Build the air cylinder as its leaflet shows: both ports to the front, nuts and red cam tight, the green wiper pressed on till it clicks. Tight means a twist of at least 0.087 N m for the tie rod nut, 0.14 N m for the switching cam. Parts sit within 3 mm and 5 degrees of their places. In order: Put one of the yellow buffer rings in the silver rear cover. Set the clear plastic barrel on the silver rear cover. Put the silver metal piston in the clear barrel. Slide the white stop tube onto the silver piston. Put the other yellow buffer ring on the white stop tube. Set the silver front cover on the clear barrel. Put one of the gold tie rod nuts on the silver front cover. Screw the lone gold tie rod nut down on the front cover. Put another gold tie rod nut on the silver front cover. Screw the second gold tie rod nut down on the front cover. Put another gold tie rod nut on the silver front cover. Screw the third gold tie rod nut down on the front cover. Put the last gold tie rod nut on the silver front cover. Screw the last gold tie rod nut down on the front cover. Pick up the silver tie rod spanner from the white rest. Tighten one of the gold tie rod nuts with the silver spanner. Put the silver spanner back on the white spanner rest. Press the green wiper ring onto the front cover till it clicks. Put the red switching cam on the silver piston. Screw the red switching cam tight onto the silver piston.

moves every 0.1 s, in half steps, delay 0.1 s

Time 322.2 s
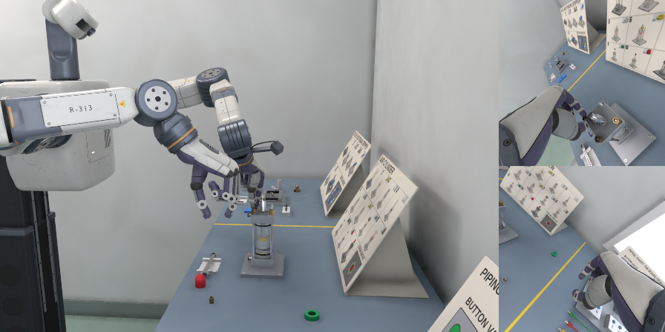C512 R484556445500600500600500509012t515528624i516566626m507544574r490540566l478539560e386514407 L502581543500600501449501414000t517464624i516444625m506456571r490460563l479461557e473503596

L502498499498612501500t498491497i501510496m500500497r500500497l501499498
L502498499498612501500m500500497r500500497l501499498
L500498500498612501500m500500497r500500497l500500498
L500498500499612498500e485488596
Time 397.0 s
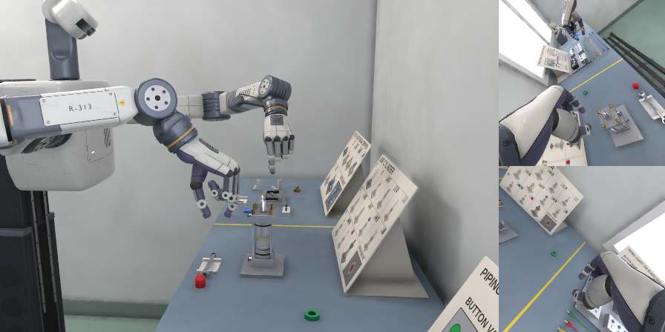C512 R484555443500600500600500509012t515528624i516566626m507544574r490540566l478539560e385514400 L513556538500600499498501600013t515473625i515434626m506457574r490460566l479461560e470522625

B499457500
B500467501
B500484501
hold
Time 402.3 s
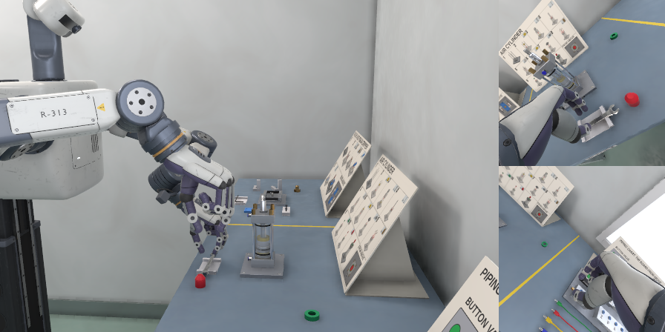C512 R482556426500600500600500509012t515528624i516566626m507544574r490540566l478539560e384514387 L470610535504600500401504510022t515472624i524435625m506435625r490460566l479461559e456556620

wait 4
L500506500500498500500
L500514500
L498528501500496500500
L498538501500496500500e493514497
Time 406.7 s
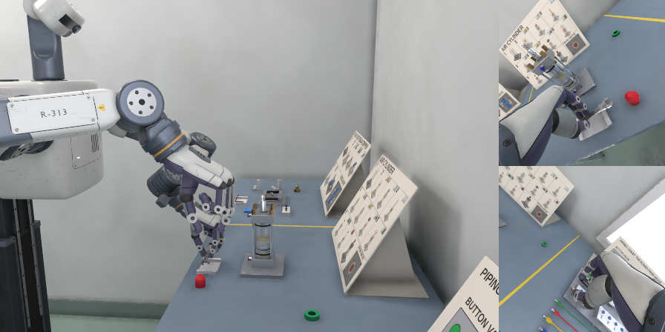C512 R482556426500600500600500509012t515528624i516566626m507544574r490540566l478539560e384514387 L470610535505600499400505507006t515465625i524445626m506445625r490458556l478458551e456557620

L502420499e517466496
L502396499e523454495
L500386500e523448492
L499382498e526444488
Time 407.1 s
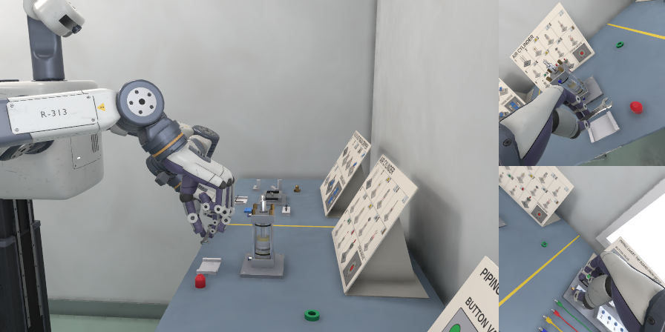C512 R482556426500600500600500509012t515528624i516566626m507544574r490540566l478539560e384514387 L470593535505600499400505507006t515465625i524445626m506445625r490458556l478458551e460549619

L500380500e526436485
L500382500e529408490
L506386501501502502500e525378498
L521402503501508502500e509392518
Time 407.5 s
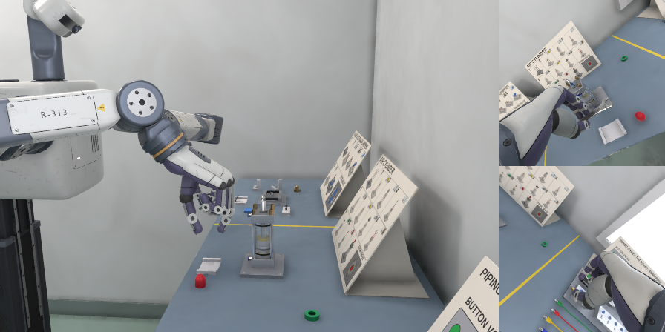C512 R482556426500600500600500509012t515528624i516566626m507544574r490540566l478539560e384514387 L470570535505600499400505508006t515465625i524445626m506445625r490458556l478458551e465532617

L540428507501516502500e490434533
L567458511500526500500e475474550
L588480514500534500500e469506559
L600494517500540500500
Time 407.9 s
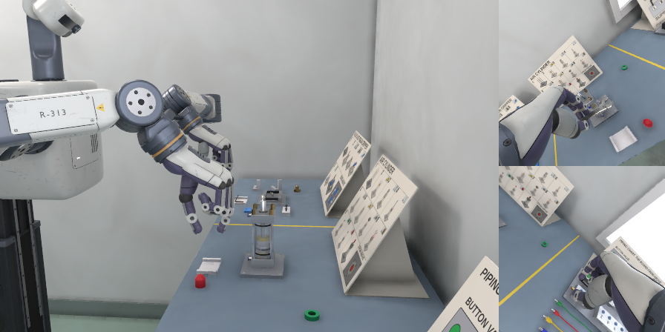C512 R482555426500600500600500509012t515528624i516566626m507544574r490540566l478539560e384513387 L481560536504600499403504523006t515465625i524445626m506445625r490458556l478458551e462524625

L603502518500542500500
L605500517499542498500
L605502517499544498500
L605502517499544498500t500484494i499507497r500499500
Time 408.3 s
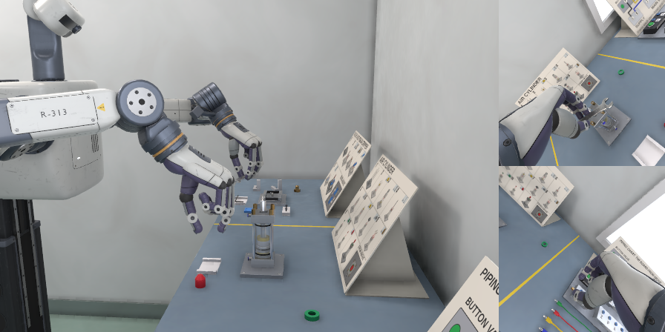C512 R482556426500600500600500509012t515528624i516566626m507544574r490540566l478539560e384514387 L498560539503600499411503545006t515465625i524445626m506445625r490458556l478458551e458526631

L605502517499542498500
L602508516499540498500e508502487
L591516514499538498500
L573538512499530498500
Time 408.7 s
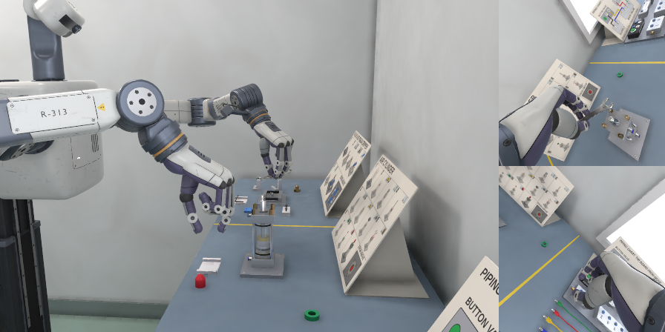C512 R482556426500600500600500509012t515528624i516566626m507544574r490540566l478539560e384514387 L520561542503600498429504570006t514465625i524445625m506445625r490457556l478458551e459527630

L549564508499520498500
L527586504499510498500
L511590502
L500574500
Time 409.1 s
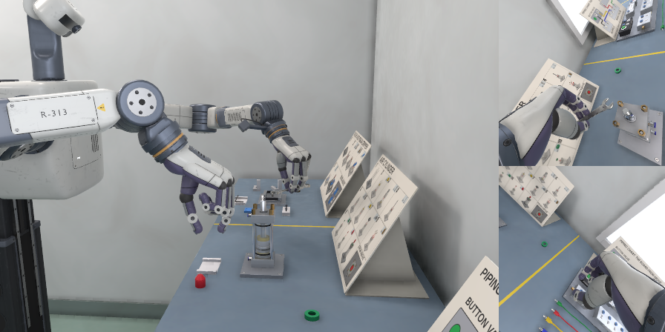C512 R482556426500600500600500509012t515528624i516566626m507544574r490540566l478539560e384514387 L526573543503600497436504577006t514465625i524445625m506444625r490457556l478458551e459532628

L498552501
L500524500
L500510500
hold
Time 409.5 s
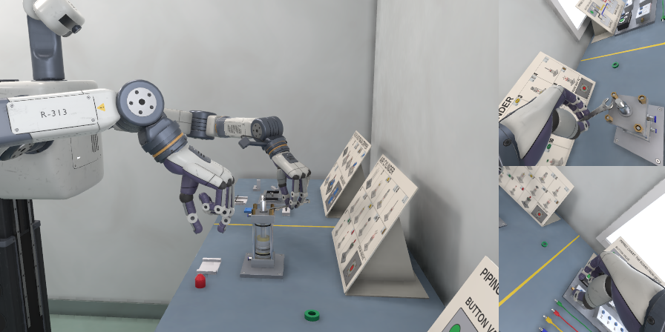C512 R482556426500600500600500509012t515528624i516566626m507544574r490540566l478539560e384514387 L526582543504600497436505576006t514465625i524445625m506444625r490457556l478458551e458538628

hold
Lt502484495m500509496
hold
hold
L499498496501504502500
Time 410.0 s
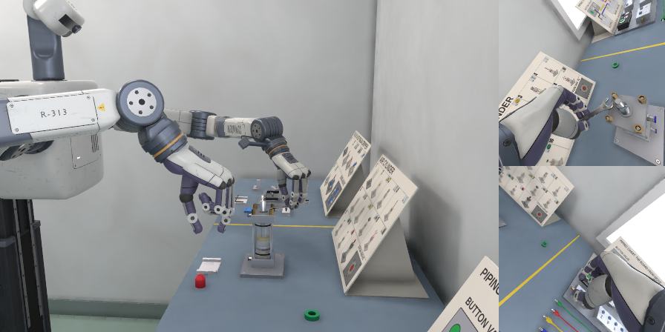C512 R482556426500600500600500509012t515528624i516566626m507544574r490540566l478539560e384514387 L526582543504600497436505576006t514466625i524445625m507445626r490457556l478458551e458538628

L501496490501508502500
L500496486500510500500
L501496487500510500500
L499498491
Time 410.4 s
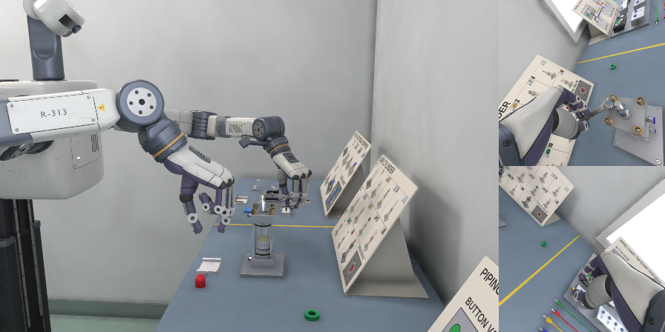C512 R482556426500600500600500509012t515528624i516566626m507544574r490540566l478539560e384514387 L526581541503600497440504580006t514466625i524445625m507445626r490457556l478458551e460538626

hold
L494500499500496500500
L493500500500492500500
L493500500500492500500e499492506
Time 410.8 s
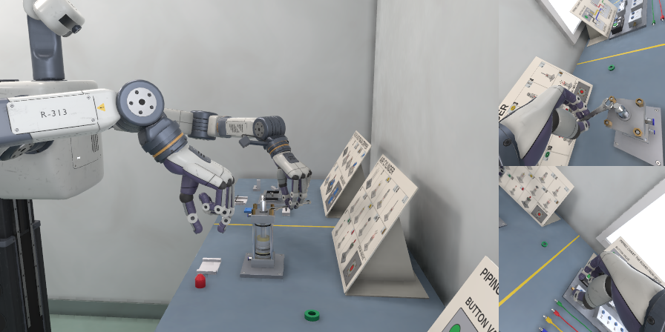C512 R482556426500600500600500509012t515528624i516566626m507544574r490540566l478539560e384514387 L526581541503600497440504580006t514466625i524445625m507445626r490457556l478458551e460538626

L493500497
L497498495500500500500
L499500496500504500500
L502500496500506500500
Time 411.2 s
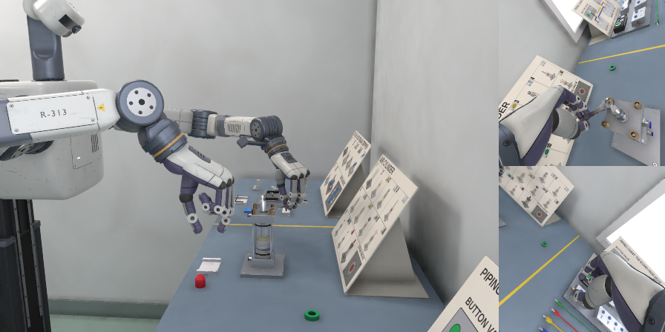C512 R482556426500600500600500509012t515528624i516566626m507544574r490540566l478539560e384514387 L525581540503600497438504578006t514466625i524445625m507445625r490457556l478458551e460537627

Lt503483495
hold
hold
hold
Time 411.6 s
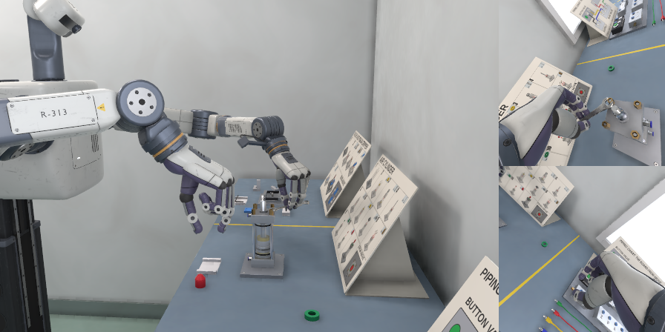C512 R482556426500600500600500509012t515528624i516566626m507544574r490540566l478539560e384514387 L525581540503600497440504580006t515466625i524445625m507445626r490457556l478458551e460537626

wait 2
L497500499500496500500
L496500501500492500500
L496500498500496500500
L499500496500504500500
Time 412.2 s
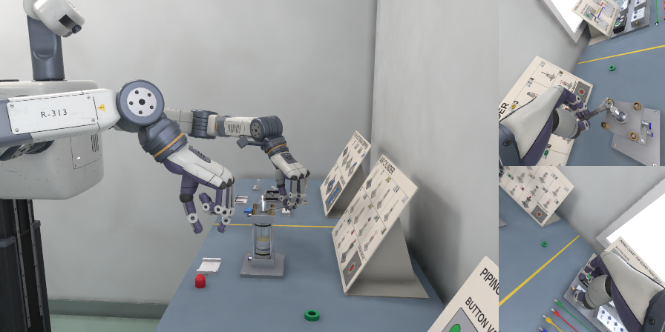C512 R482556426500600500600500509012t515528624i516566626m507544574r490540566l478539560e384514387 L525581540503600497437504578006t515466625i524445625m507445626r490457556l478458551e460537627

L500500493500510500500
L501500494500508500500
L499500496500502500500
L497500499500496500500
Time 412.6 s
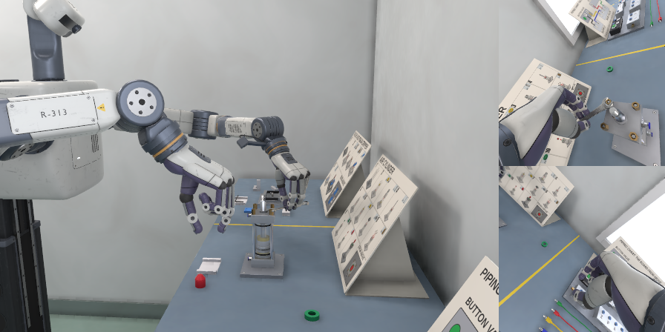C512 R482556426500600500600500509012t515528624i516566626m507544574r490540566l478539560e384514387 L525581539503600497441504581006t515466625i524445625m507445626r490457556l478458551e460537626

hold
hold
hold
hold
hold
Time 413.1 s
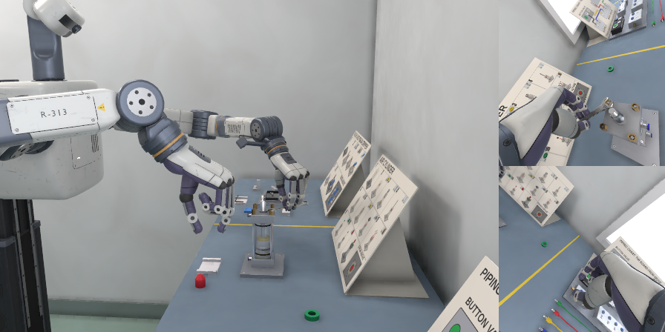C512 R482556426500600500600500509012t515528624i516566626m507544574r490540566l478539560e384514387 L524581539503600497440504580006t515466625i524445625m507445626r490457556l478458551e460537626

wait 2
L504498495500510500500
L508498490500518500500
L506500491500518500500
hold
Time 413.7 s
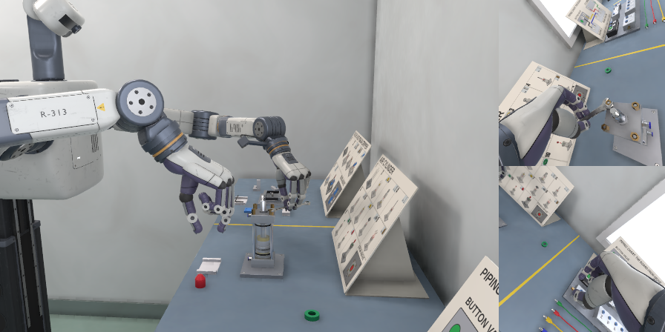C512 R482556426500600500600500509012t515528624i516566626m507544574r490540566l478539560e384514387 L525581538502600497447504584006t515466625i524445625m507445626r490457556l478458551e461538624

hold
L502498499
Lt501483494i498506498m499509495
L502500496500506500500
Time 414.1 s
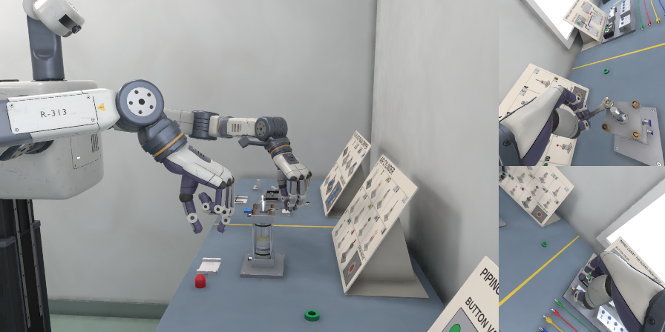C512 R482556426500600500600500509012t515528624i516566626m507544574r490540566l478539560e384514387 L525581538502600497447504585006t515466625i524445625m507445625r490457556l478458551e461538624

L506500491500516500500
L507500488498520501500
hold
Li500504498m499506497
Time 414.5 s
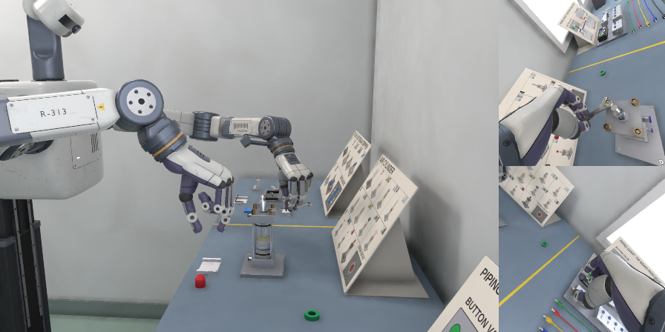C512 R482555426500600500600500509012t515528624i516566626m507544574r490540566l478539560e384514387 L526581537501600496455504589006t515467625i523446625m506447624r490457556l478458551e462538622

hold
hold
L503498498500496500500
L500498500500492500500
L499498503499488498500
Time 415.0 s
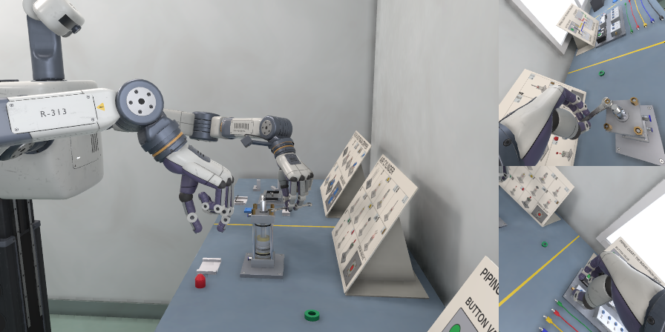C512 R482555426500600500600500509012t515528624i516566626m507544574r490540566l478539560e384514387 L526581537501600496455504589006t515467625i524446625m506447624r490457556l478458551e462538622

L499500503499488498500
L499500503500490500500
L499500503500492500500t500482494m500507497
hold
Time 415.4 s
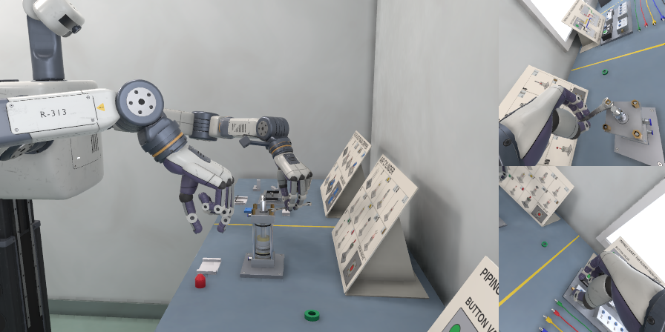C512 R482556426500600500600500509012t515528624i516566626m507544574r490540566l478539560e384514387 L525581537502600496449504586006t515466625i524445625m506446625r490457556l478458551e461538624

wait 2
L501500502
L502500503500498500500
L503500505i498505499m499509496
L504500507
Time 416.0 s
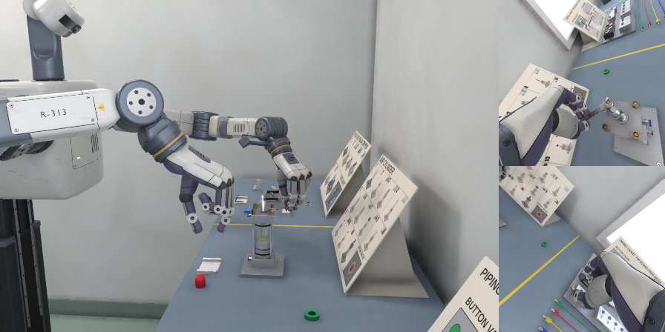C512 R482556426500600500600500509012t515528624i516566626m507544574r490540566l478539560e384514387 L525581538502600496447504585006t515466625i524445625m507445626r490457556l478458551e461538624

L507500507
L508500509500498500500
L509500511
L511500512
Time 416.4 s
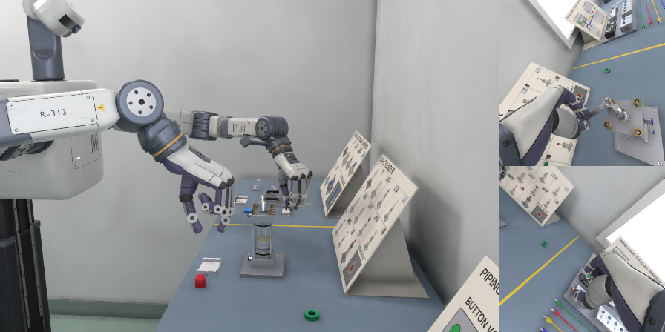C512 R482556426500600500600500509012t515528624i516566626m507544574r490540566l478539560e384514387 L526581539502600496446504584006t514466625i524445626m506445626r490457556l478458551e461538625

L509500511e501492502
L507500510
hold
hold
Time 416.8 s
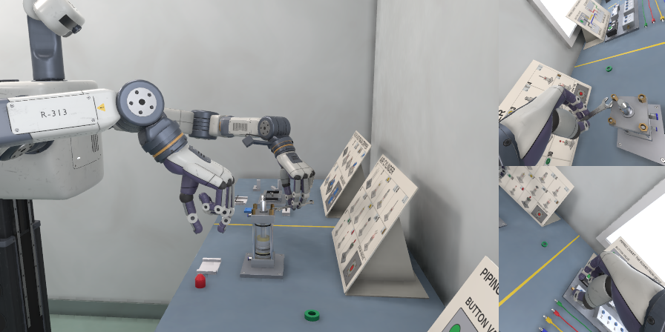C512 R482556426500600500600500509012t515528624i516566626m507544574r490540566l478539560e384514387 L528581541502600496446504584006t514465625i524444626m506445626r490457556l478458551e461537625

hold
L498490501500498500500
L496478505500494500500
L493466514500484500500
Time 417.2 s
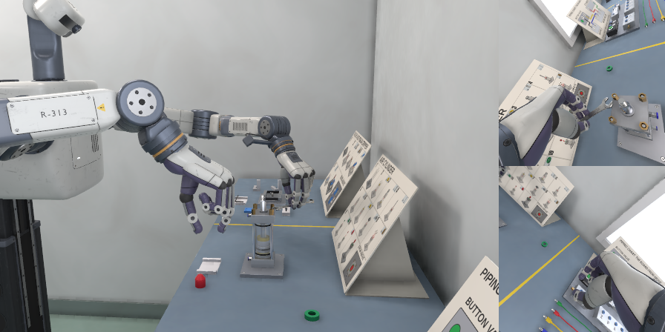C512 R482556426500600500600500509012t515528624i516566626m507544574r490540566l478539560e384514387 L528579542502600496445504583006t514465625i524444626m506445626r490457556l478458551e460536626

L487462523500476500500
L482470531500468500500
L478482536501462502500
L477494542501456502500
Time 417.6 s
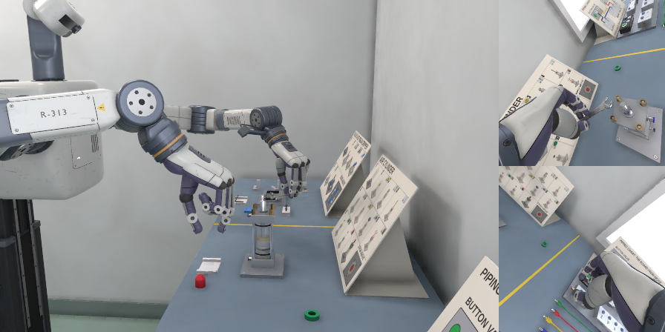C512 R482556426500600500600500509012t515528624i516566626m507544574r490540566l478539560e384514387 L525574547503600497430504571006t514465625i524444626m506445626r490457556l478458551e457533632

L477498542500456500500
L476502540500456500500
L476506540500458500500
L478518536501462502500t501484495i499506498m499510495
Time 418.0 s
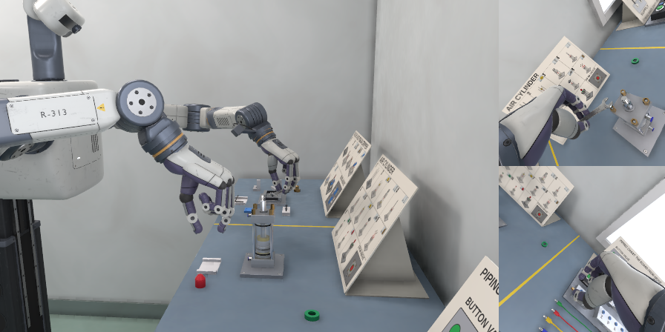C512 R482556426500600500600500509012t515528624i516566626m507544574r490540566l478539560e384514387 L520574555504600498412504548006t514465625i524444626m506445626r490457556l478458551e452533638

L482530531501466502500
L487536520501476502500e491508508
L493532514502486499500
L496520505502494499500
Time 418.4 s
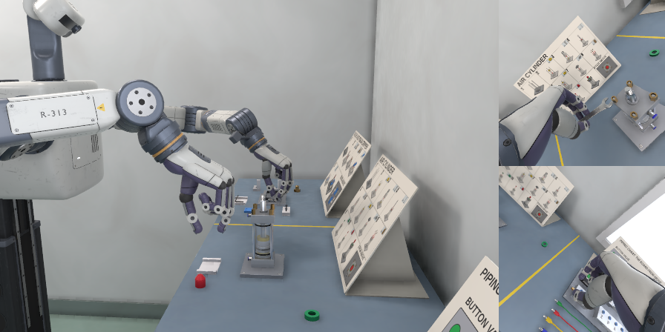C512 R482556426500600500600500509012t515528624i516566626m507544574r490540566l478539560e384514387 L518579559504600499406504533006t514466625i524444626m506445626r490457556l478458551e450534640

hold
hold
hold
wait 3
L498500497498496501500
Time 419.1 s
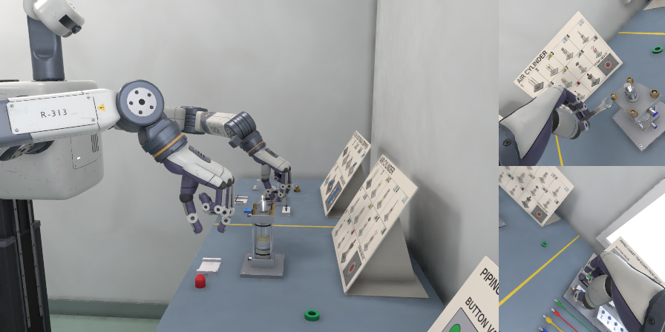C512 R482556426500600500600500509012t515528624i516566626m507544574r490540566l478539560e384514387 L517581560504600499405504531006t514466625i524444626m506445626r490457556l478458551e450535640

L497502495497494499500
L497502492
L498500494500498500500
L497498495500496500500
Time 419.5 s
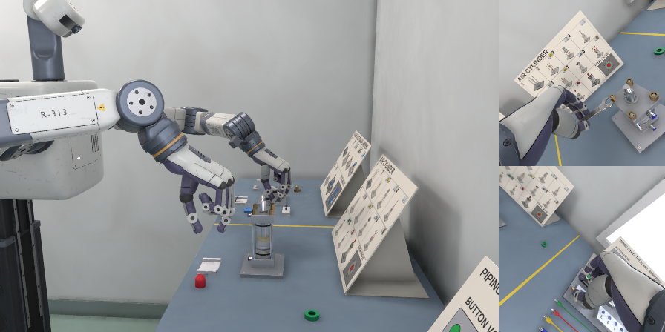C512 R482556426500600500600500509012t515528624i516566626m507544574r490540566l478539560e384514387 L517581559504600498404505528006t514466625i524444626m506445626r490457556l478458551e450535640

L495500496500492500500
L495500496500492500500
L497500495500494500500
L501500494500500500500
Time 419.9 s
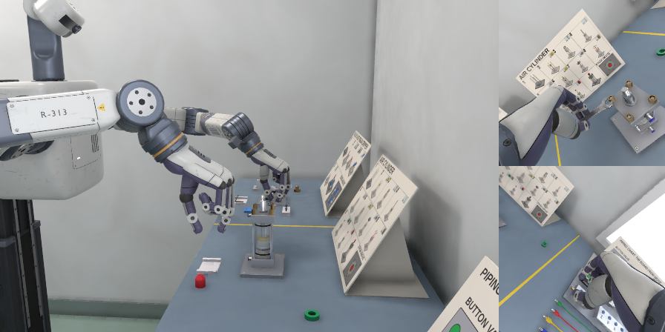C512 R482556426500600500600500509012t515528624i516566626m507544574r490540566l478539560e384514387 L516581558504600498403505525006t514466625i524444626m506445626r490457556l478458551e451536639

L503500493500506500500
hold
hold
hold
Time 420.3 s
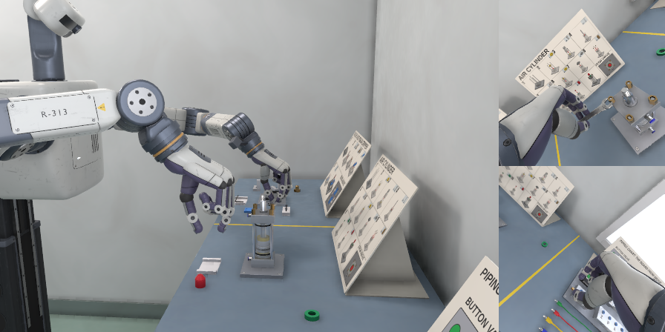C512 R482556426500600500600500509012t515528624i516566626m507544574r490540566l478539560e384514387 L517581558504600499404504526006t513466625i524445626m506445626r490457556l478458551e451536639

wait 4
L499498498
L497498502
L497498502500498500500
L498500501500492500500
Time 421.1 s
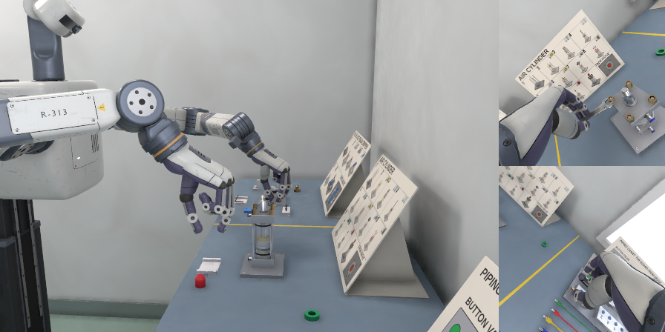C512 R482556426500600500600500509012t515528624i516566626m507544574r490540566l478539560e384514387 L517581558504600498404504526006t514466625i524445626m506445626r490457556l478458551e451536639

L497500499500490500500
L496500498500490500500
L494500499500494500500
hold
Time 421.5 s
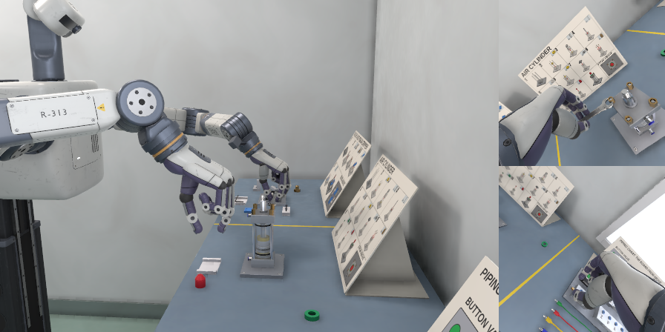C512 R482556426500600500600500509012t515528624i516566626m507544574r490540566l478539560e384514387 L516581558504600499402505521006t514466625i524445626m506445626r490457556l478458551e451536639

L500500500500506500500
L504500499500514500500
L509500499500520500500
L511500498500520500500
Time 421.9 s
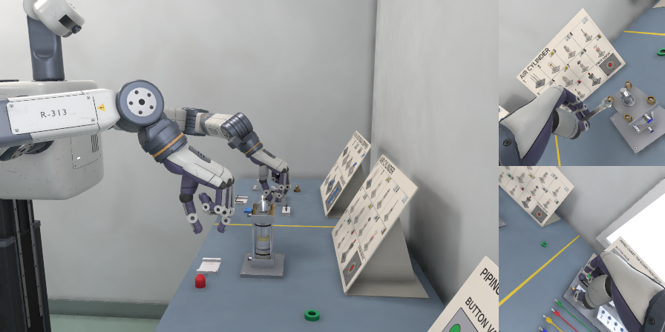C512 R482556426500600500600500509012t515528624i516566626m507544574r490540566l478539560e384514387 L516581558504600498404504527006t514466625i524444626m506445626r490457556l478458551e451536639

L511500498500514500500
hold
L500500500500494500500
L494500502500486500500
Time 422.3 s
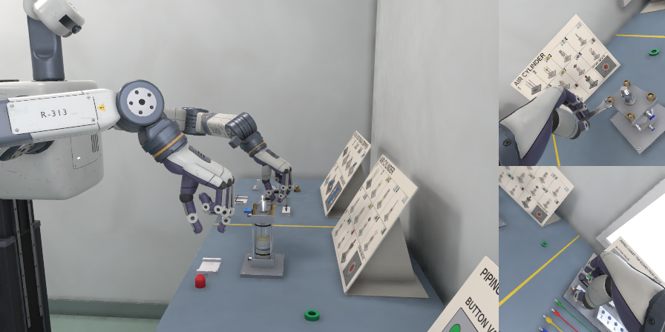C512 R482556426500600500600500509012t515528624i516566626m507544574r490540566l478539560e384514387 L518581558504600498406504533006t514466625i524445626m506445626r490457556l478458551e451536639

L491500501500484500500
L492500498500488500500
L496498498500496500500
L502500499500502500500e499494503
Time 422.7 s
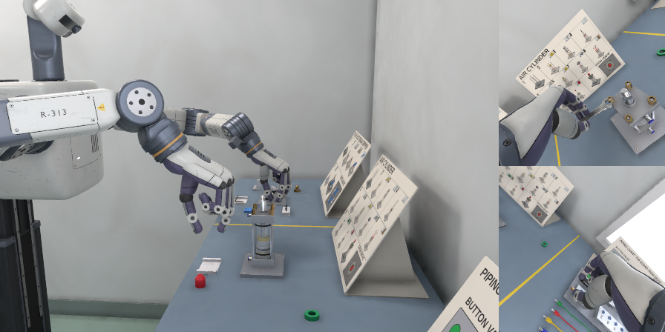C512 R482556426500600500600500509012t515528624i516566626m507544574r490540566l478539560e384514387 L516581558504600499403504524006t514466625i524445626m506445626r490457556l478458551e451536639

L503500501500504500500e499492503
hold
hold
hold
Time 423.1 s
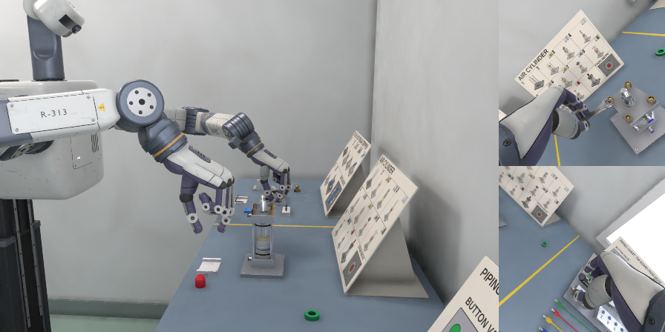C512 R482556426500600500600500509012t515528624i516566626m507544574r490540566l478539560e384514387 L517581558504600498404504526006t514466625i524445626m506445626r490457556l478458551e451535639

hold
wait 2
L499500498500496500500
L496500498500494500500
L499500496500498500500
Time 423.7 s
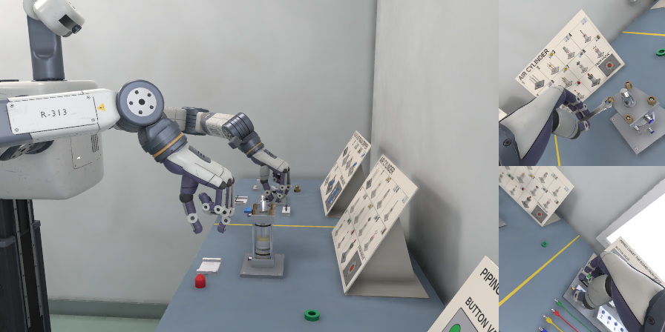C512 R482556426500600500600500509012t515528624i516566626m507544574r490540566l478539560e384514387 L516581557504600498403505524006t514466625i524445626m506445626r490457556l478458551e451535639

L502498496500504500500
L507498496500508500500
L505500497500508500500
L502500496500504500500
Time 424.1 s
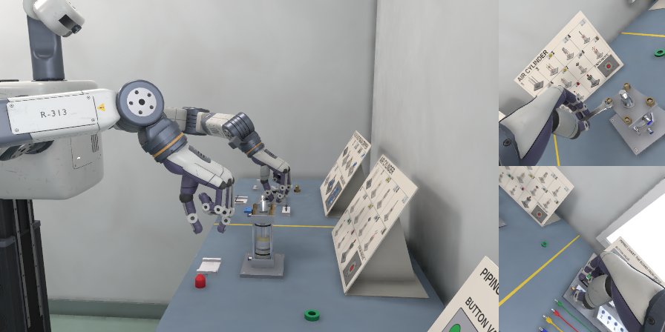C512 R482556426500600500600500509012t515528624i516566626m507544574r490540566l478539560e384514387 L517581557504600498404504527006t514466625i524445626m506445626r490457556l478458551e452535638

L499500498500498500500
hold
hold
hold
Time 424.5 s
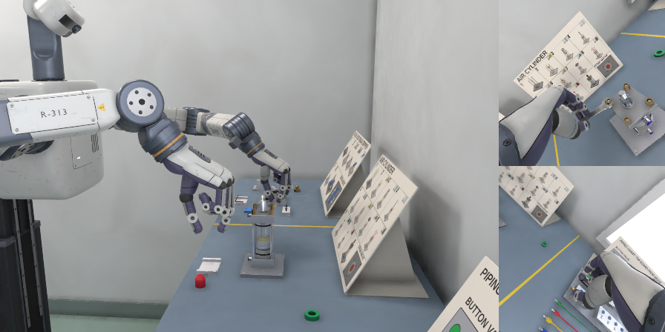C512 R482556426500600500600500509012t515528624i516566626m507544574r490540566l478539560e384514387 L517581556504600498404504527006t514466625i524445626m506445626r490457556l478458551e452535638

hold
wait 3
L506500498500510500500
L511500498500518500500t501485495i499507497m500510494
L511498498500516500500
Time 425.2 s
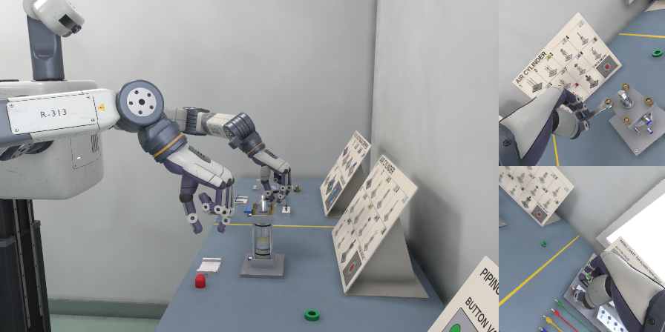C512 R482556426500600500600500509012t515528624i516566626m507544574r490540566l478539560e384514387 L517581556504600498405504530006t514466625i524445626m506445625r490457556l478458551e452535638

hold
hold
hold
L508500497499512498500i498505498m499508496
L512500497499522498500
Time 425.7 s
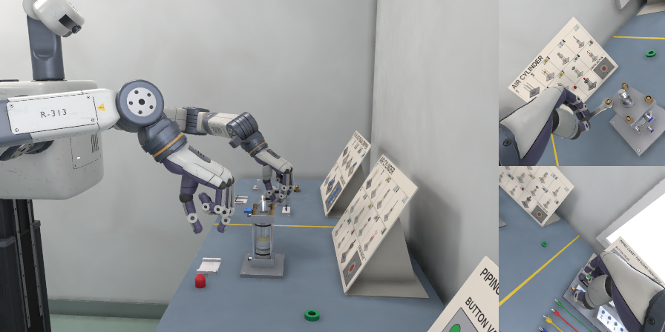C512 R482556426500600500600500509012t515528624i516566626m507544574r490540566l478539560e384514387 L518581556504600498407504536006t514467625i524446625m506447624r490457556l478458551e452535638

L512500497500518500500
L506500498500508500500
hold
hold
